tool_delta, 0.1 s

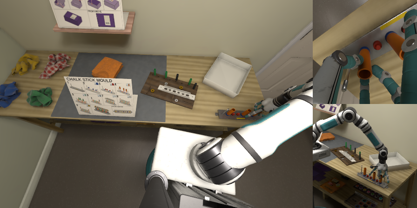R 708 813 334, 1 100 3, -2 -3 100, 22, tips 0 -18 146, 96 -31 142, 11 16 146, -12 16 147, -89 -29 145. Base. Head 12 64. Camera 895, 0 90 44, 100 0 0

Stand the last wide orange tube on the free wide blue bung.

R501499501500500500501t500499499i500500500m500501499r500500499l500500500 B500500500 E500500
